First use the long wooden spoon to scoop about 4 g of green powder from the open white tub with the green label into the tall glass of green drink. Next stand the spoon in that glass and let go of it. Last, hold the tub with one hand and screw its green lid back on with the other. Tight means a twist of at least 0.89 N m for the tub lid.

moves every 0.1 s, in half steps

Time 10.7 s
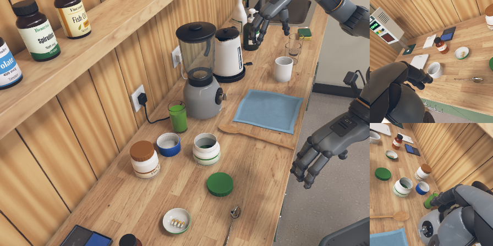C541 R556615491499600500406499465096t517487622i529606624m506607625r482607621e641624521 L557632361500600500594500535096t517513622i529394623m506393625r482393621e631580296

hold
R500494500 L500494500
R500480500e500482500 L500480500e500482500
R502464499e500464500 L500464500e500464500
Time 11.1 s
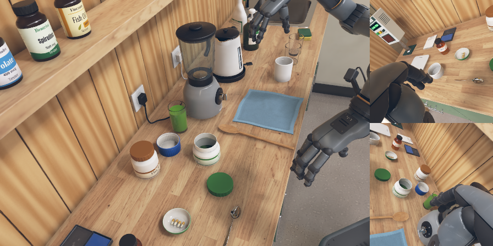C541 R556612491499600500406499465096t517487622i529606624m506607625r482607621e640622521 L557629361500600500594500535096t517513622i529394623m506393625r482393621e631578296

R502456499e500456500 L502456499e500456500
R502458499e500458500 L502458499e500458500
R500466500e502464499 L502466499e500462500
R500484500e502480499 L500484500
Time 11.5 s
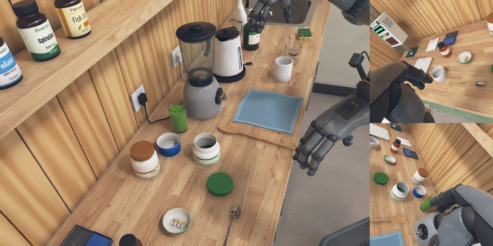C541 R556603491499600500406499465096t517487622i529606624m506607625r482607621e640613521 L557621361500600500594500535096t517513622i529394623m506393625r482393621e631569296

hold
hold
hold
hold
hold
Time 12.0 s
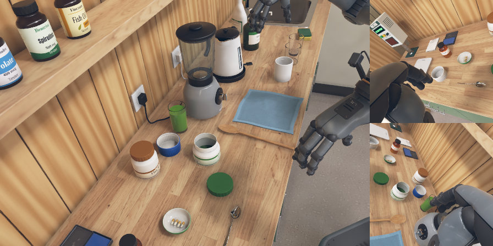C541 R556604491499600500406499465096t517487622i529606624m506607625r482607621e641613521 L557621361500600500594500535096t517513622i529394623m506393625r482393621e631569296

hold
Rr501485501
Rr504457493
Rr505438466
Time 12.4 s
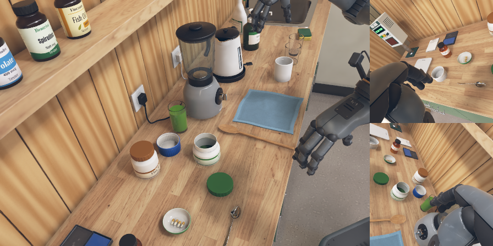C541 R556604491499600500406499465096t517487622i529606623m506607625r485576619e641613521 L557621361500600500594500535096t517513622i529394623m506393625r482393621e631569296

Rr503451449
Rr501477458
hold
Rr500499493
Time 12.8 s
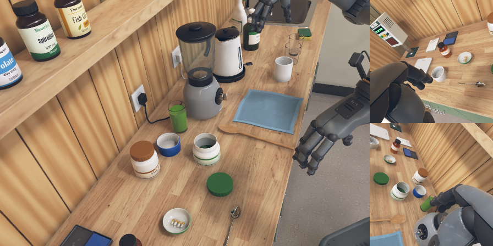C541 R556604491499600500406499465096t517487622i529606624m506607625r487539571e641613521 L557621361500600500594500535096t517513622i529394623m506393625r482393621e631569296

Rr500501495
R499500498
R497502493499496503500
R492504484496490506500
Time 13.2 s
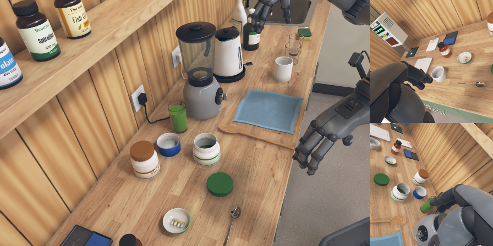C541 R556604489498600499407498463096t517487622i529606623m506607625r487540567e640613521 L557621361500600500594500535096t517513622i529394623m506393625r482393621e631569296

R486506473493486509500e497510497
R480508465490480514500e499512496
R477508455487476518500e500516496
R474506448483474522500e500522494
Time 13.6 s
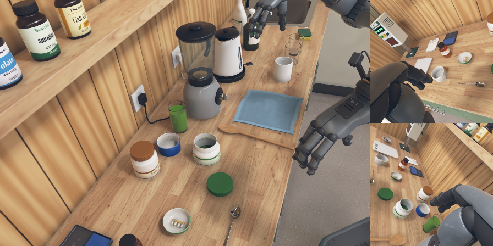C541 R551605481488599490415485449096t517487622i529606623m506607625r487540566e640616520 L557621361500600500594500535096t517513622i529394623m506393625r482393621e631569296

R470504439480472525500e497528493
R470500432475472531500e498532490
R469496424470472535500e498534488
R468488422467476538500e494538485
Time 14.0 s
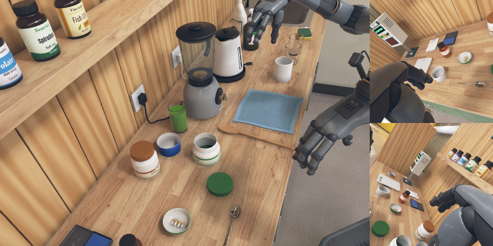C541 R543605465470590468434456439096t517487622i529606623m506607625r487540566e639622518 L557621361500600500594500535096t517513622i529394623m506393625r482393621e631569296

R466482423464480540500e494540483
R464476428459486539500e490542480
R462474435455494539500e493546477
R459472443453504535500e493548475
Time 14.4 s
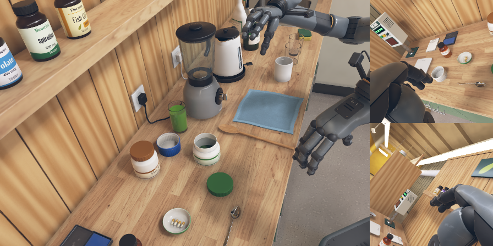C541 R534599449451564441456423453096t517487622i529606623m506607625r487540566e637630515 L557621361500600500594500535096t517513622i529394623m506393625r482393621e631568296

R455478455453512529500e489546472
R449488466453520522500e488548468
R445506474455528511500e489548466
R441528480461534498500e488546464
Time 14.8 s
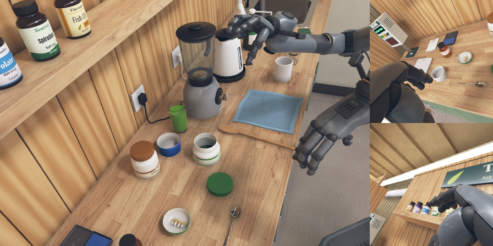C541 R522597442434536434462408488096t517487622i529606623m506607625r487540566e635640508 L557621361500600500594500535096t517513622i529394623m506393625r482393621e631568296

R442552477467536487500e487546460
R446580471476536477500e486544458
R455606461485532465500e486542458
R470630445495526453500e486538458
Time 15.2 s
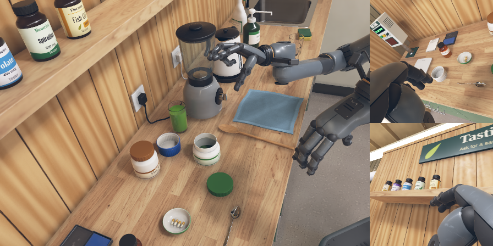C541 R511616436427541446444419514096t517487622i529606623m506607625r487540566e631649500 L557621361500600500594500535096t517513622i529394623m506393625r482393621e631569296

R491640431505520447500e484532459
R506634431513514446500e479524463
R507604457521510449500e473512474
R499568492528510455500e462498485
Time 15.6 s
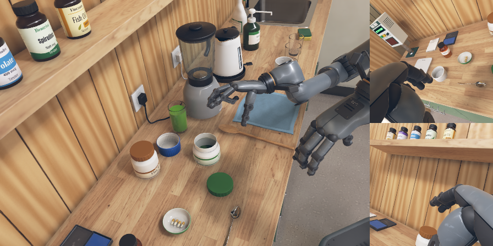C541 R511641425441568457421441515096t517487622i529606623m506607625r487540566e627655491 L557621361500600500594500535096t517513622i529394623m506393625r482393621e631568296

R497544514532506460500e457492493
R503534518533502462500e457488495
R514528514531496463500e461488493
R523524509529492463500e463488493
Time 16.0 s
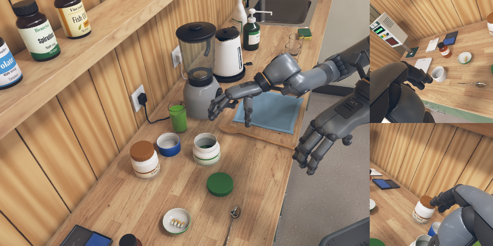C541 R514651428467592478406467503096t517487622i529606623m506607625r487540566e619653490 L557621361500600500594500535096t517513622i529394623m506393625r482393621e631568296

R527520505528490466500e466488494
R527514503525488471500e470488494
R527510503520486475500e474490495
R527508505519486476500e479492495
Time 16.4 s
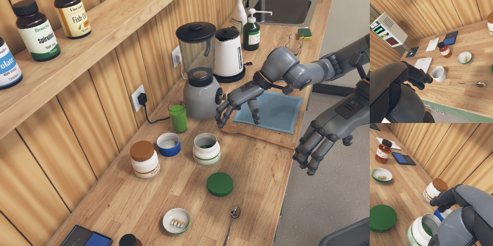C541 R521655429489599492401488489096t517487622i529606623m506607625r487540566e612650488 L557621361500600500594500535096t517513622i529394623m506393625r482393621e631569296

R523504504514488482500e483494494
R518502502511490485500e486494497
R515502501508492488500e490496497
hold
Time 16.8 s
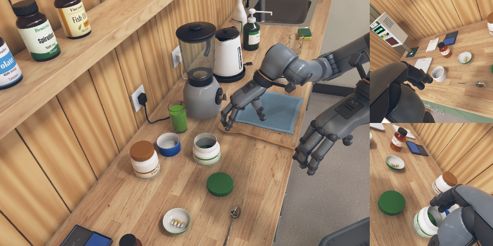C541 R525656430500600500402500482096t517487622i529606623m506607625r487540566e609649488 L557621361500600500594500535096t517513622i529394623m506393625r482393621e631568296

R503500501502498499500
hold
hold
hold
R490502502
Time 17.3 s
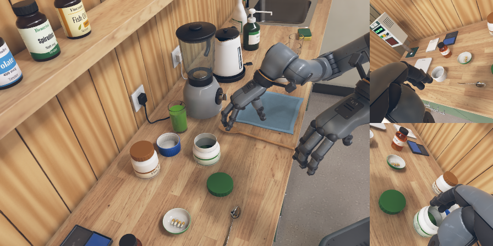C541 R525656430500600500402500481096t517487622i529606623m506607625r487540566e609649488 L557621361500600500594500535096t517513622i529394623m506393625r482393621e631568296

R474506506
R450514510
R431522516
R415528519
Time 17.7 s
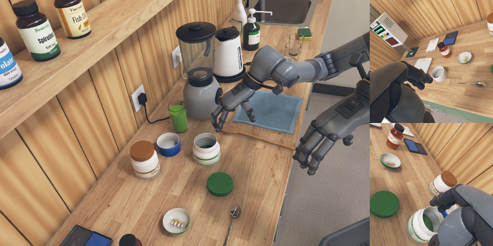C541 R515658432500600500402500481096t517487622i529606623m506607625r487540566e605648486 L557621361500600500594500535096t517513622i529394623m506393625r482393621e631568296

R405530521500500500500
R409526520
R423522517
R447516512
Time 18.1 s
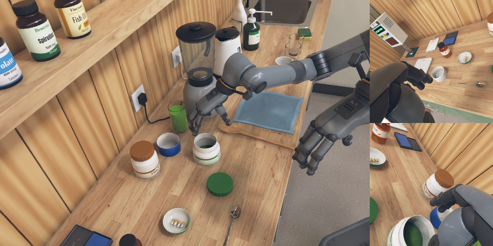C541 R496664437501600500402501481096t517487622i529606623m506607625r487540566e596643480 L557621361500600500594500535096t517513622i529394623m506393625r482393621e631568296

R467510508
R484504504
hold
hold
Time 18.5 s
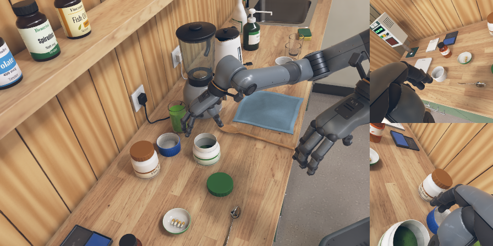C541 R491666438500600500402500481096t517487622i529606623m506607625r487540566e594642479 L557621361500600500594500535096t517513622i529394623m506393625r482393621e631568296

R503514501
R504530500
R506546498
R506552498
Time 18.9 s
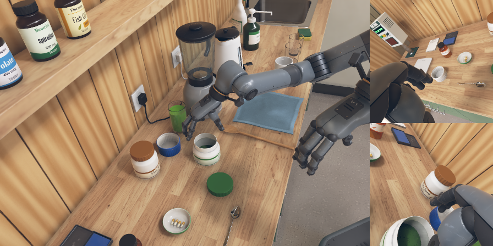C541 R492672438500600500402500481096t517487622i529606623m506607625r487540566e596644479 L557621361500600500594500535096t517513622i529394623m506393625r482393621e631568296

R504550499
R502542499
R502528499
R503518501
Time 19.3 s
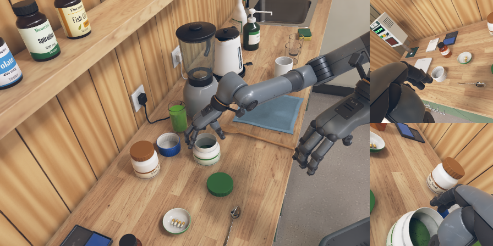C541 R493681437500600500402500481096t517487622i529606623m506607625r487540566e598647478 L557621361500600500594500535096t517513622i529394623m506393625r482393621e631568296

R500508500
hold
hold
Rt500503501i500498501m500497500
Rt500505501i500496501m500495500
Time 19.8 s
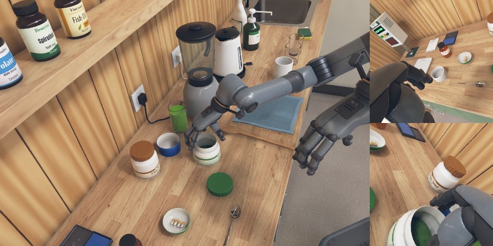C541 R493682437500600500402500481096t517488622i529605624m506606625r487540566e598647478 L557621361500600500594500535096t517513622i529394623m506393625r482393621e631568296

Rt500505501m500495500
Rt500503501i499495501m500495500
Rt500507500i499494500m500495500
Rm500495500
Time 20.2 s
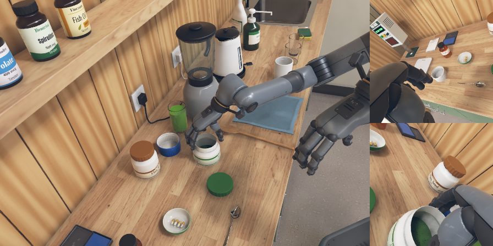C541 R493682437500600500402500481086t517496624i528597625m506599625r487540566e598647478 L557621361500600500594500535096t517513622i529394623m506393625r482393621e631568296

Rt500505500i500496500m500495500
Rt500505500i500495500m500495500
Rt500506500m500495500
Ri500496500m500495500
Rt499500500i500501500m500495500
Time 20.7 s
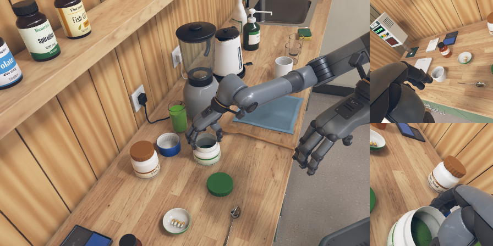C541 R493682437500600500402500481075t517501623i528593625m506592625r487540566e598647478 L557621361500600500594500535096t517513622i529394623m506393625r482393621e631568296

Rt500509501i500496501m500496500
Rt501526499i499488500m500490499r500500498
Rt502541495i499481500m500483498r500500497
Rt503543493i498479499m500480497
R500494500t504543492i498478499m500478497r500500497
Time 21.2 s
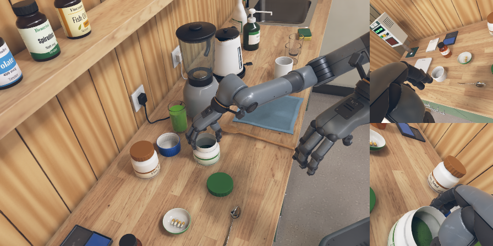C541 R493682437500600500402500481070t516505624i528591625m506592624r487540564e598647478 L557621361500600500594500535096t517513622i529394623m506393625r482393621e631568296

R500488500r500500497
R500474500
R502458499i498477499r500500497
R509446495
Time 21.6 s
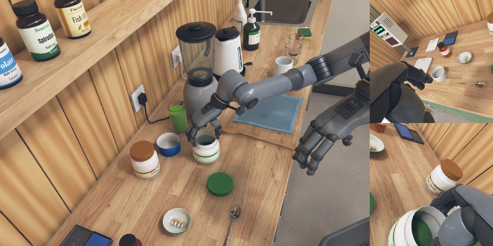C541 R493677437500600500402500481069t516506624i528591625m506591624r487540561e597646478 L557621361500600500594500535096t517513622i529394623m506393625r482393621e631568296

R518440487
R534450472t505541492r500501498
R549466455
R566482443
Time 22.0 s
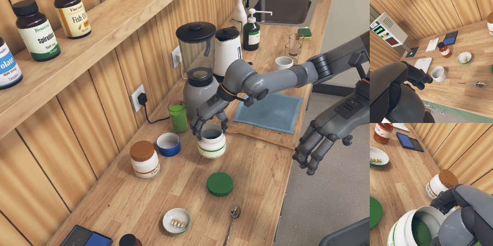C541 R500667432500600500402500481069t516506624i528591625m506591624r487541558e598646479 L557621361500600500594500535096t517513622i529394623m506393625r482393621e631568296

R578494434r500501499
R581498431e524522495
R582500430e521522494
R581502433e521522488
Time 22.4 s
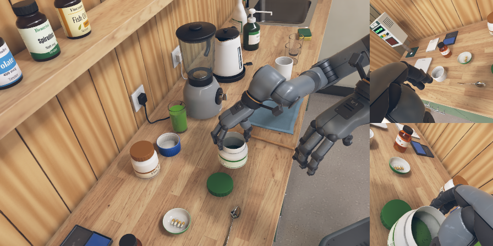C541 R517666417500600500402500482069t517506624i528591625m506591624r487542557e603651478 L557621361500600500594500535096t517513622i529394623m506393625r482393621e631569296

R576504437e519522482
R565514445500500500500e518518485
R550528457
R531540473
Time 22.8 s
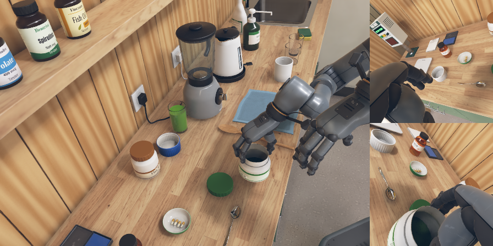C541 R531669405499600500402499482069t517506624i528591625m506591624r487542557e608656475 L557621361500600500594500535096t517513622i529394623m506393625r482393621e631568296

R515548488
R505548496499500498500
R502542499
R500530500
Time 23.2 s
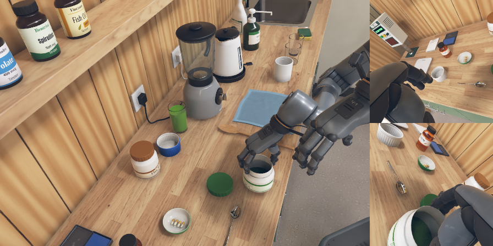C541 R533679403500600500402500482069t517506624i528591625m506591624r487542557e611658475 L557621361500600500594500535096t517513622i529394623m506393625r482393621e631569296

R500518500
R500510500
R500506500t504531496i499483500m500483498
Rt501511500i500494500m500494500
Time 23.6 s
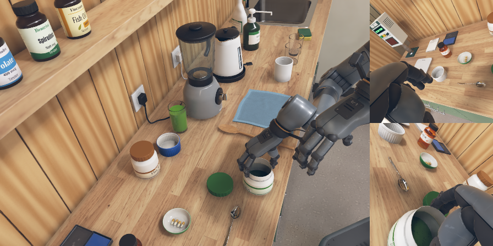C541 R533682403500600500402500482069t517506624i528591625m506591624r487542557e612658475 L557621361500600500594500535096t517513622i529394623m506393625r482393621e631568296

Rt500499500i500501500m500501500
Rt499499500i500501500
Rt500499500i500502500m500502500
Ri500502500m500502500
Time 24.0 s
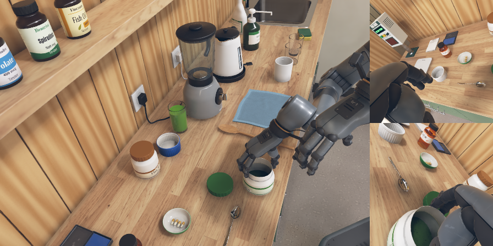C541 R533682403500600500402500482075t517502624i528594625m506594625r487542557e612658475 L557621361500600500594500535096t517513622i529394623m506393625r482393621e631569296

Rt500495500i501505500m500505500r500499501
Rt500488499i501507500m500511500r500499505
Rt500486498i501508500m500512500r500499505
Rt500491499i501506500m500508500r500499506
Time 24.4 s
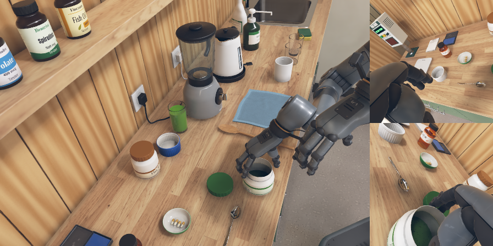C541 R533682403500600500402500482096t517490623i529603624m506605625r487541562e612658475 L557621361500600500594500535096t517513622i529394623m506393625r482393621e631569296

Ri500504499m500501500r500499505
Ri500501500m500499500
Rr500500502
Rt500501501r500500501
hold
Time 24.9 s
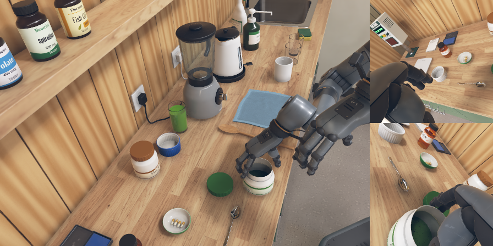C541 R533682403500600500402500482096t516488622i529604624m506605625r487540566e612658475 L557621361500600500594500535096t517513622i529394623m506393625r482393621e631569296

hold
hold
R502494499
R502484499
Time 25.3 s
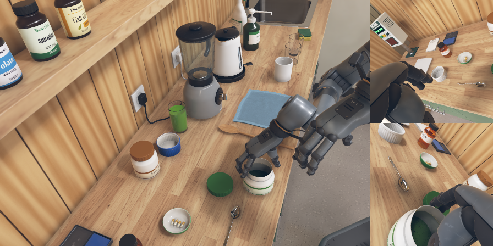C541 R533682403500600500402500482096t517489622i529605624m506605625r487540566e612658475 L557621361500600500594500535096t517513622i529394623m506393625r482393621e631569296

R500468500
R501454502
R500438500
R500426500
